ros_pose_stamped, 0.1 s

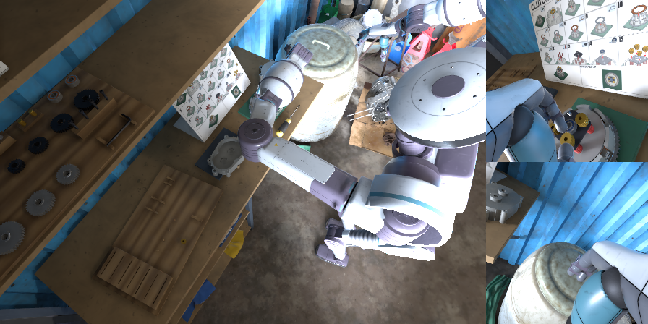R 299 -653 151, -1 0 -100, 94 -35 0, 119, tips 21 -14 152, 30 130 154, 6 130 155. L 646 -244 97, 0 1 -100, -66 -75 -1, 9, tips 24 -37 133, 27 -79 135, 9 -55 93. Base. Camera 324 556 1185, 23 -37 -90, -89 -44 -5
right_pose: {position: {x: 0.2992, y: -0.6533, z: 0.1514}, orientation: {x: 0.821, y: 0.570, z: -0.003, w: 0.000}}
right_gripper: {position: 0.1190}
right_thumb: {thumb_x: 0.0213, thumb_y: -0.0136, thumb_z: 0.1519}
right_index: {index_x: 0.0299, index_y: 0.1296, index_z: 0.1536}
right_middle: {middle_x: 0.0058, middle_y: 0.1303, middle_z: 0.1545}
left_pose: {position: {x: 0.6464, y: -0.2445, z: 0.0966}, orientation: {x: -0.936, y: 0.352, z: 0.001, w: 0.004}}
left_gripper: {position: 0.0088}
left_thumb: {thumb_x: 0.0238, thumb_y: -0.0375, thumb_z: 0.1329}
left_index: {index_x: 0.0265, index_y: -0.0788, index_z: 0.1351}
left_middle: {middle_x: 0.0090, middle_y: -0.0547, middle_z: 0.0925}
base: {forward: 0.0000, left: 0.0000, turn_left: 0.000}

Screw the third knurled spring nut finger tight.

right_pose: {position: {x: 0.2992, y: -0.6535, z: 0.1514}, orientation: {x: 0.821, y: 0.570, z: -0.003, w: 0.000}}
right_thumb: {thumb_x: 0.0212, thumb_y: -0.0135, thumb_z: 0.1519}
left_pose: {position: {x: 0.6463, y: -0.2448, z: 0.0964}, orientation: {x: -0.936, y: 0.353, z: 0.002, w: 0.006}}
left_gripper: {position: 0.0063}
left_thumb: {thumb_x: 0.0238, thumb_y: -0.0405, thumb_z: 0.1329}
left_index: {index_x: 0.0266, index_y: -0.0758, index_z: 0.1351}
left_middle: {middle_x: 0.0090, middle_y: -0.0548, middle_z: 0.0921}
base: {forward: 0.0000, left: -0.0001, turn_left: 0.000}
